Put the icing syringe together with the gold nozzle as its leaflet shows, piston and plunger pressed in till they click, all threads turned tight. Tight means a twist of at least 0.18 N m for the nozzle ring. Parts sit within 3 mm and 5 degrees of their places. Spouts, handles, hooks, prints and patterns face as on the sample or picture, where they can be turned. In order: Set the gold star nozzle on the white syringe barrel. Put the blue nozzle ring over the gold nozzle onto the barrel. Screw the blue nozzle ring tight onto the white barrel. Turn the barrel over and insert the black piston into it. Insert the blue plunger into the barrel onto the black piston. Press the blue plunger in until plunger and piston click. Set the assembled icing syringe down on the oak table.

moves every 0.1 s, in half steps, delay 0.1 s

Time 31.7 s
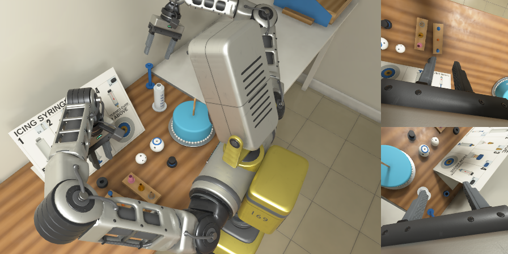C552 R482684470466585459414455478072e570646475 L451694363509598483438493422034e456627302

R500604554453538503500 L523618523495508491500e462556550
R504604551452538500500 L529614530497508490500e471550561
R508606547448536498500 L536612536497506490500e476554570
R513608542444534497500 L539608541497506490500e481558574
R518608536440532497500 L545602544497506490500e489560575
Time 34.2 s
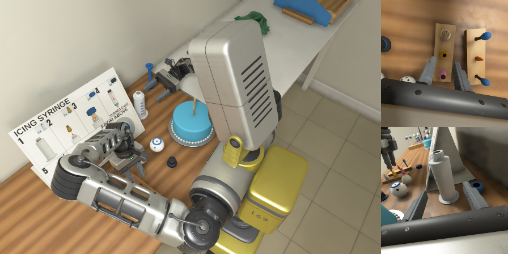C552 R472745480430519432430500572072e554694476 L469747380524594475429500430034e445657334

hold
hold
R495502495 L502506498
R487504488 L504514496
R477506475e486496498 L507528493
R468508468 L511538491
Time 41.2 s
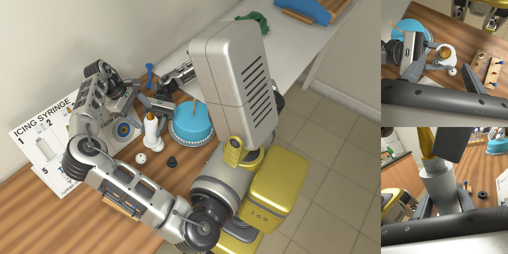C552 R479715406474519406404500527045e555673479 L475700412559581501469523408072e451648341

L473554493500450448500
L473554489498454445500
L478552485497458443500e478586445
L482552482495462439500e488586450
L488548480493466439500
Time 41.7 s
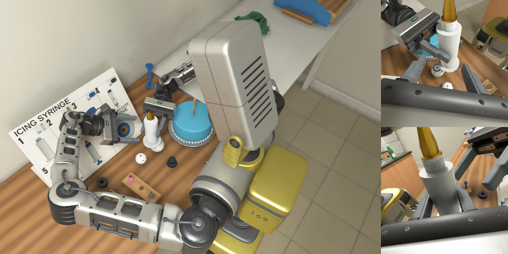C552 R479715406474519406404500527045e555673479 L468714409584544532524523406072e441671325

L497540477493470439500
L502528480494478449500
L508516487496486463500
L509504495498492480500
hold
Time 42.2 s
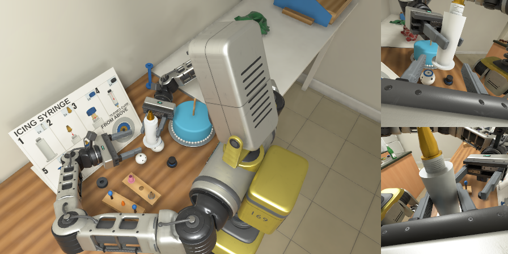C552 R479715406474519406404500527045e555673479 L468722404587506549549501413072e441690315

hold
hold
L508500503
L517500508
L531500514
L540502521
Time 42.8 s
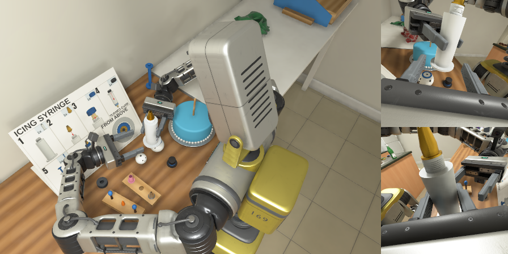C552 R479715406474519405404500527045e555673479 L470722405587505550550500413072e441692314

L544502523e502504514
L544502523e502502518
L540502523e502502518
L536502520e502504516
L526500515e503504512
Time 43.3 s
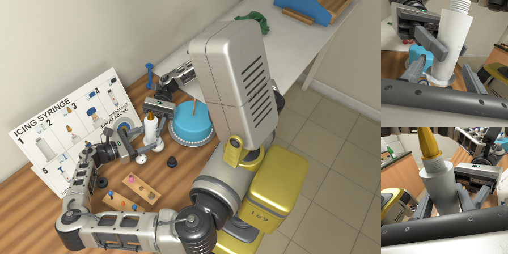C552 R479715406474519405404500527045e555673479 L481723411587506550550500413072e442693317

L517502510e501502508
L507502505
hold
hold
hold
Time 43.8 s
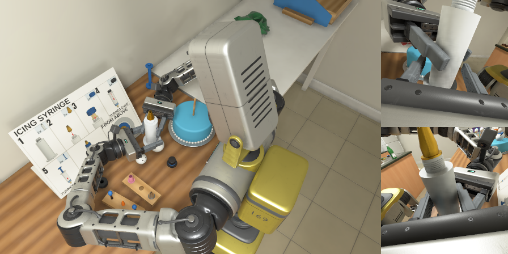C552 R479715406474519405404500527045e555673479 L485723413587506550550500413072e442693319

L500500500502500500460
L500500500502500500460
L500500500500500500460
L500500500500500500490
L500500500500500500490
L500500500500500500490
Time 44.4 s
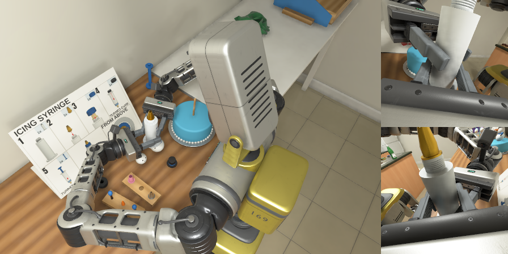C552 R479715406474519405404500527045e555673479 L485723413587505550550501413045e442693319

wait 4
R500500500500500500523
hold
hold
hold
R502500504
R505498513
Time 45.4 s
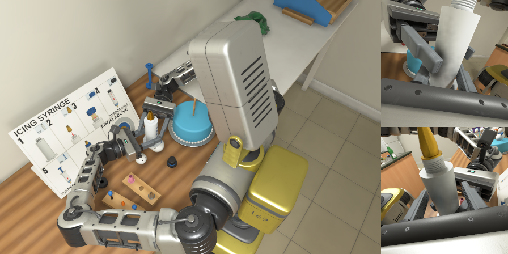C552 R479715406474519405404500527068e555673479 L485723413587505550550500413045e442693319

R507494527
R511490544
R515492560505500505500
R518496571514498514500e538484504
R519504579531498526500e542476503
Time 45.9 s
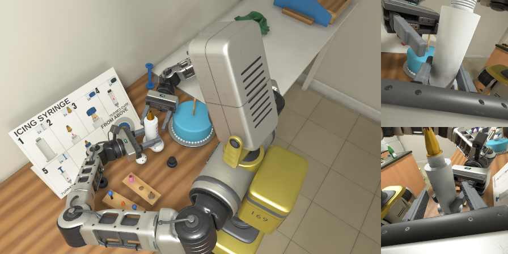C552 R481714415473520406404498527068e560672480 L485723413587505550550501413045e442693319

R518518585548498538500
R513530592559494545500
R505538595565488546500 L500498500
R495544594567484544500
R483548593570480540500e504486498
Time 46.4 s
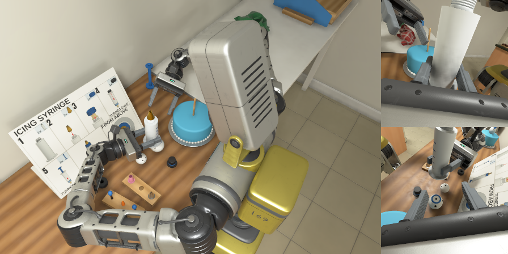C552 R485719439466549420411457512068e572668480 L485723413587505550550501413045e442693319

R467550589570476537500e478484499
R452550585571472531500e462492500
R438548579571468527500e448498498
R425544572572466521500e432498494
R418544567573464515500e413494488
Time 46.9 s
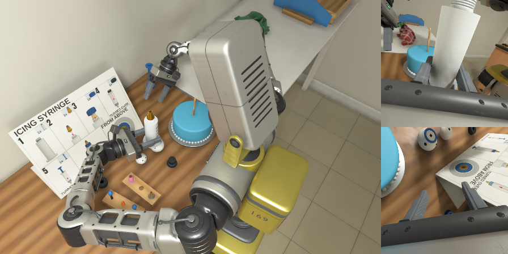C552 R476732462460579454433440456068e566666480 L485723413587505550550501413045e442693319

R412548562573460511500e406500481
R415556556570460504500e400514474
R422564549566462500500e401516466
R437560539555468498500e417518466
R459546525539478497500e443520473
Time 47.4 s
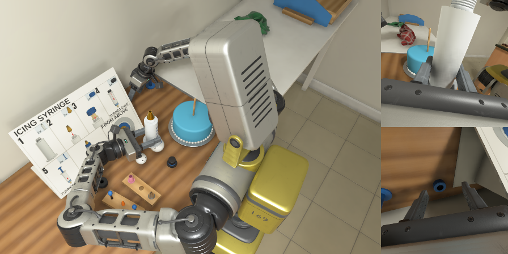C552 R454746479463593496462481409068e541668474 L485723413587505550550501413045e442693319

R480530512523488497500e474516485
R494514503
hold
hold
hold
hold
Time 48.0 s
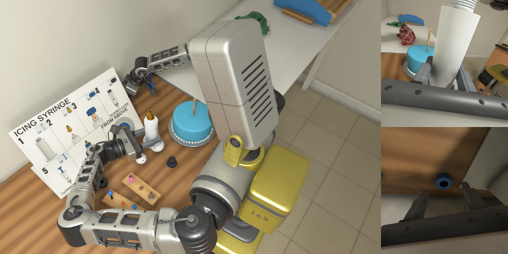C552 R448753482464593510473500404068e533671470 L485723413587505550550501413045e443693319

R500506500500500500488
R498514502
R494526503
R487532505
R488536503
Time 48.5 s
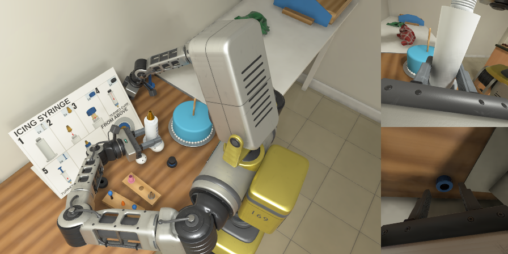C552 R447757483464593510473500404056e532674470 L485723413587505550550501413045e443693319

R488534503
R492524503
R494514501
hold
R500502500
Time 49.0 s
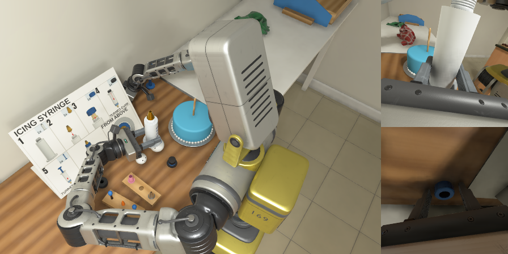C552 R445763484464593510473500404056e528680467 L485723413587505550550501413045e443693319

hold
hold
R500500500500500500460
R500500500500500500460
R500500500500500500462
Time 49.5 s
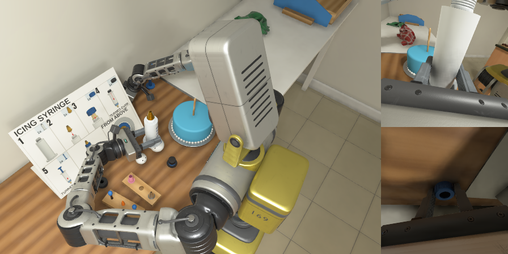C552 R445763484464593510473500404038e528680467 L485723413587505550550501413045e443693319

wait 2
R502492500
R506480501500498502500
R520458500502496504500
R535440494501492506500
R549426478499488508500
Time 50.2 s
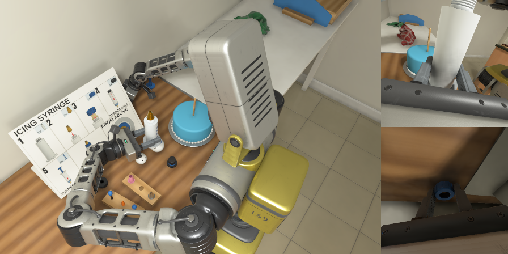C552 R447759484463592510474500403038e531676469 L485723413587505550550500413045e443693319

R557422460499486508500
R557418446499488506500e574436521
R554418438500488502500e563442512
R548418431500488498500
R545418427500490498500
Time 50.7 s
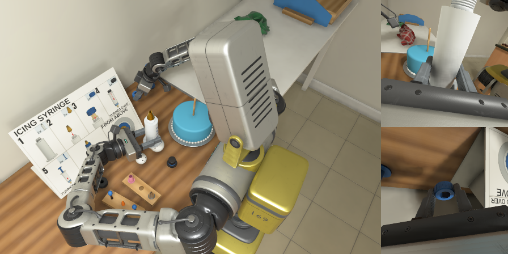C552 R460738473456590506485499401038e551661476 L485723413587505550550500413045e442693319

R541418424500490496500
R539418424501492494500
R535420422501492494500
R532420419501494494500
R530420417499494494500e500452482
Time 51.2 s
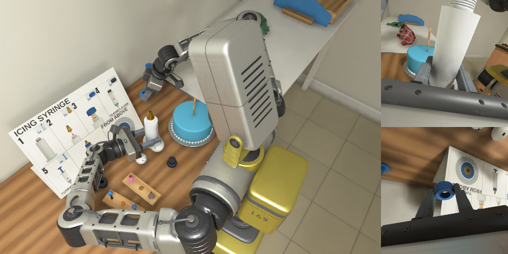C552 R471716453458591503493500400038e560650476 L485723413587505550550501413045e442693319

R528422417499494494500e497448477
R524422414500494496500e489448475
R520424414500496496500e481448470
R515428411498498496500e476446465
R511436409498498496500e470448460
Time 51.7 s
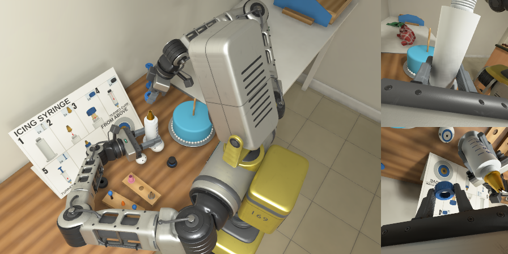C552 R479695430462592502498501400038e559637470 L485723413587505550550501413045e442693319

R506456418e468458462
R502478434e472470468
R499498460e480484480
R498508482
R498508496
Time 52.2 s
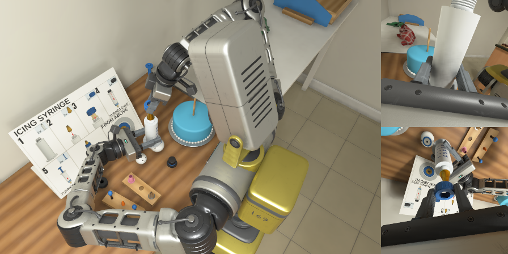C552 R480685411464593501499501400038e552627461 L485723413587505550550501413045e442693319

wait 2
R500500500
R500502500
R500506500
R500514500
R502526500
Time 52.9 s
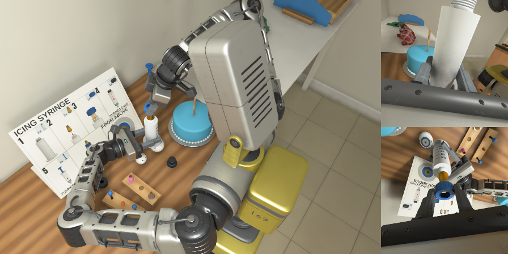C552 R480687411463593501499501400038e551627461 L485723413587505550550501413045e442693319

R502534500
R502532500
R500522500
hold
hold
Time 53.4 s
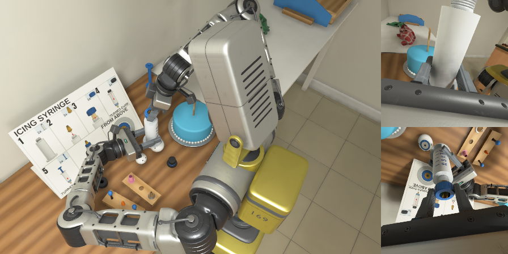C552 R480694411463593501499501400038e549629462 L485723413587505550550501413045e442693319

R500500500
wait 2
R500506500
R500512500502500502500
R500518500
R500516500
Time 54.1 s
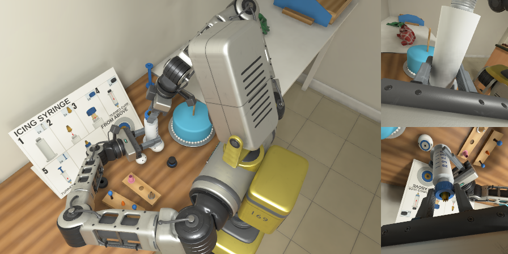C552 R480696411463593502499501400038e548629462 L485723413587505550550501413045e442693319

R500510500
hold
hold
R500500500
R500500500500500500518
hold
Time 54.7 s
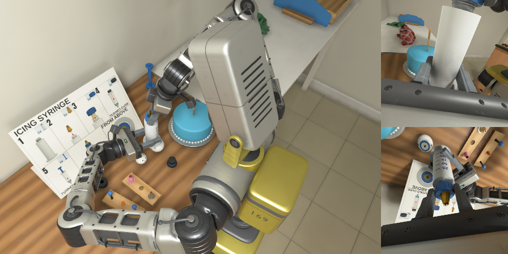C552 R480698411463593502499501400040e548630462 L485723413587505550550500413045e442693319

hold
hold
R500500500500500498500
R500502500499500494500
R500502500499500488500
R500502500501500478500e477494487
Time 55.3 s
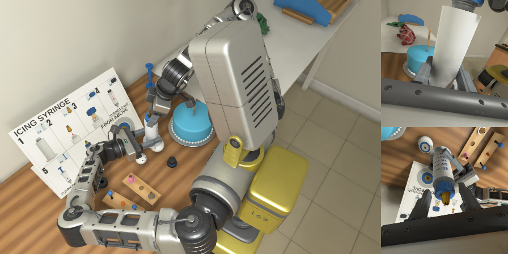C552 R480698411466594501499501400056e547630462 L485723413587505550550501413045e442693319

R500502500500498468500
R502502498500494464500
R502500498500488464500
R502500500502474470500
R500500500502462480500
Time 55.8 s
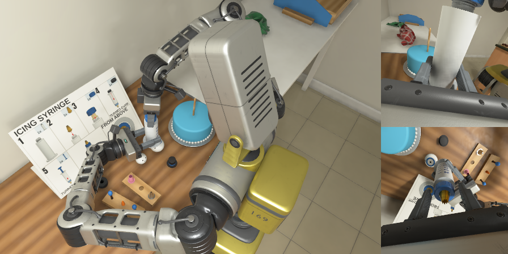C552 R480698411494600500506501400056e538631458 L485723413587505550550501413045e442693319

R500500500501462492500
R500500500500472498500e496502500
R500500500500484500500
R500500500
hold
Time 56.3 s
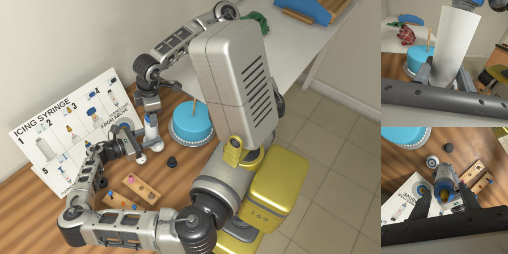C552 R480698411500600500531500405056e534633457 L485723413587505550550501413045e442693319

hold
R500500500500500500460
R500500500500500500460
R500500500500500500460
R500500500500500500490
R500500500500528500490
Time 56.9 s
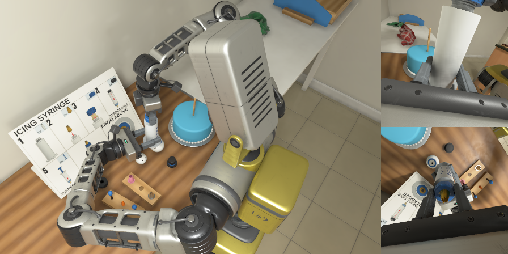C552 R480698411500600500531500405037e534633457 L485723413587505550550500413045e442693319

R500500500500574500490
R500500500502608500500e509470479 L500500500500498500500
R500500500502618500500 L500500500500496500500
R500500500502620500500e509464473 L498500500500494500500
R500500500502620500500 L498500502500492500500
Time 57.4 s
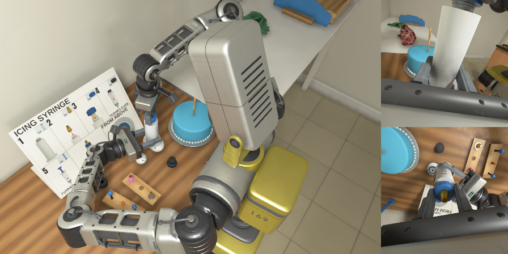C552 R480698411500600500464500407037e536629454 L485723413586505551551500414045e442693319

R502500500502620500500e510464469 L498500502500492500500
R502500500500620500500 L498500500500490500500
R502500500500620500500e511464461 L498500500498488500500
R500500500502620500500 L498500502500486500500
R500500500502620498500e503478472 L498498502500486500500
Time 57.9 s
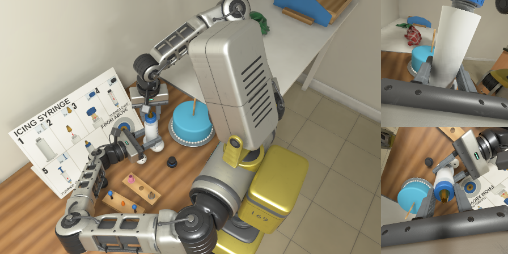C552 R480699411500600500400500490037e538619446 L485723414581505558558500419045e442694315

R500500500500620500500e499494492 L498498502500486500500
R502502500500620500500e498500500 L498500502500486502500
R502502500500620500500e498502500 L498500502500486502500
R502500498500620500500e498502500 L498500502500484500500
R500500500500620498500e498500498 L498500502500484500500
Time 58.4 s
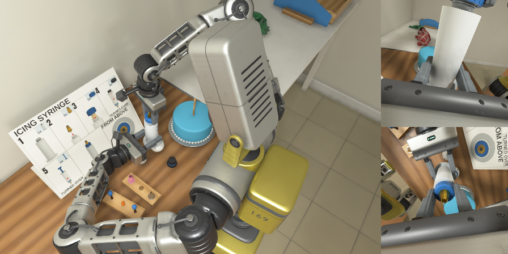C552 R480699411499600501447499585037e539617443 L484723414573505568568499427045e442695309

R500500500500620500500e498500498 L496500502500484500500
R500500500500620500500e498500498 L496500502502486500500
R500500500500620500500e498500500 L498500502502486500500
R502500500500620500500e500500500 L498500502500486500500
R502500498500620500500e500502502 L498500500500486500500
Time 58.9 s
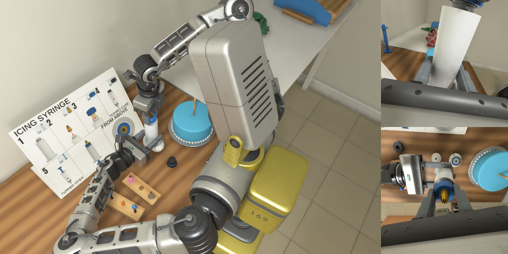C552 R480699411500600501552499586037e539616442 L484723415563505578578500437045e443697304

R500500498500620500500e500502502 L498500500502488500500
R500500500500620500500e500500500 L498500502500490498500
R500500500500620500500e501492492 L498500502500490500500
R500500500500620502500 L498498502500492500500
R500500498500620500500 L500500500500494498500
